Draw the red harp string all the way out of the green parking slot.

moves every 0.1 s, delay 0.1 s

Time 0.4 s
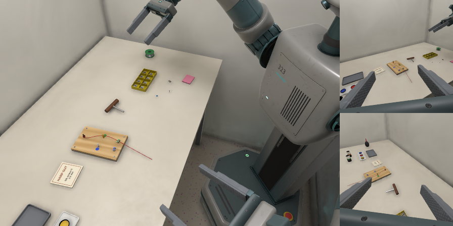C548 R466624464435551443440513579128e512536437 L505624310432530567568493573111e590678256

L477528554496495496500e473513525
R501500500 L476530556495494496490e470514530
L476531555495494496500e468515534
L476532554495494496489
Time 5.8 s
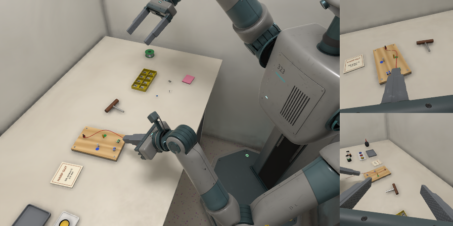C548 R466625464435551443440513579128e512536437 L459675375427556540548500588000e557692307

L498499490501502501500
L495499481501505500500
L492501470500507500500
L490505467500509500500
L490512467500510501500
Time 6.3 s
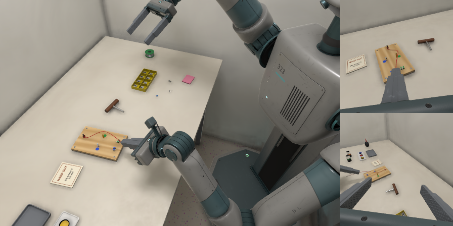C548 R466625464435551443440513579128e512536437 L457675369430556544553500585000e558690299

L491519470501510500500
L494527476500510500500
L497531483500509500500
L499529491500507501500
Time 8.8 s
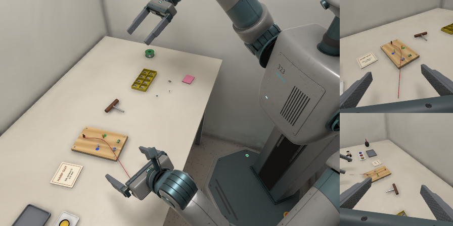C548 R466625464435551443440513579128e512536437 L464668348439555556567500574128e565683279

hold
hold
hold
hold
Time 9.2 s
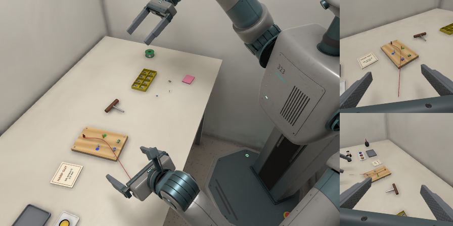C548 R466625464435551443440513579128e512536437 L464668347439555557568500573128e565682278

hold
hold
hold
hold
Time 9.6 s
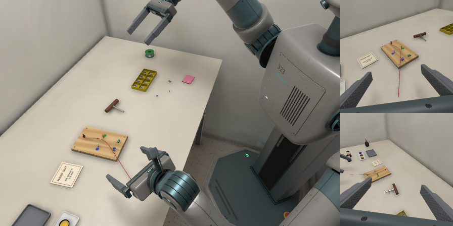C548 R466625464435551443440513579128e512536437 L464668347439555557568500573128e565682278

hold
hold
hold
hold
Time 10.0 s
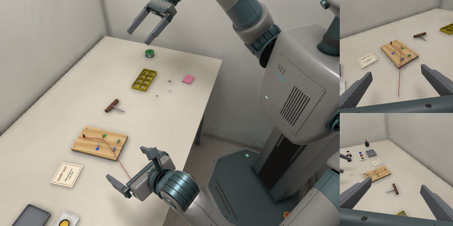C548 R466625464435551443440513579128e512536437 L464668347439555557568500573128e565682278

done
